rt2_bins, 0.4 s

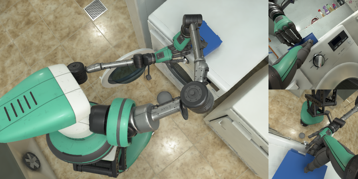R 489 -446 909, 26 -38 -89, -51 73 -46, 37, tips 14 -12 123, 20 37 111, 5 42 112, -10 42 111, -27 67 109. L 464 -400 799, 21 -64 -74, -26 69 -67, 27, tips 56 -104 74, 27 -141 101, 5 -151 106, -18 -145 97, -40 -123 85. Camera 42 -378 1904, 20 17 -97, 13 -98 -15

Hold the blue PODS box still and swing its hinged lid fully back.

0 127 128 128 127 124 128 157 128 128 128 128 131 129 128 128 128 128 128 128 128 128 128 126 131 128 128 128 128 183 128 128 128 128 128 128 128 128 128 128 128 128 128 128 128
